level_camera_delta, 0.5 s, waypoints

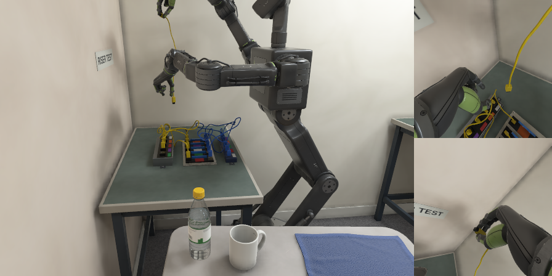R -202 -86 1386, -44 87 21, -78 -49 40, 7, tips 15 34 124, 23 56 125, 6 56 125, -10 43 56, -22 42 51. L -198 274 1350, 13 94 32, 93 -1 -37, 17, tips 15 -25 124, 15 -69 125, 6 -44 74, -10 -40 66, -21 -39 59. Base. Camera 553, 0 35 94, 100 1 0

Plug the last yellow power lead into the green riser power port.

R500500497500500500493t501516495i498492497m499492496r500500500l501499501 L501499499500500500500t500500500i500500500m500500500r500500500l499500500 B500500500
